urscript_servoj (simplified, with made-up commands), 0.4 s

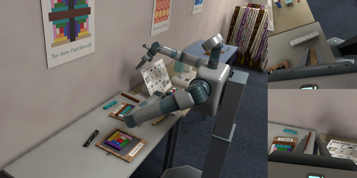R joints 77 43 -60 114 -123 97 60, 695 -239 313, 57 0 -82, -1 -100 0, 45. L joints 56 21 -90 124 -122 66 -4, 346 -100 29, -13 -50 -85, -97 24 1, 26. Torso joints 744. Base. Camera -167 1520 1106, 40 -79 -46, -87 -48 7
right: servoj([1.3399, 0.7571, -1.0524, 1.9893, -2.1492, 1.6898, 1.0434])
right: rq_move(166)
left: servoj([0.9703, 0.3747, -1.5667, 2.1665, -2.1237, 1.1536, -0.0630])
left: rq_move(203)
set_torso([0.744])
set_base([0.000, 0.000, 0.0000])

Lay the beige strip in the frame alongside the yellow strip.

left: servoj([0.9805, 0.3742, -1.5594, 2.1801, -2.1141, 1.1647, -0.0520])
left: rq_move(213)
set_base([0.000, 0.000, -0.0002])
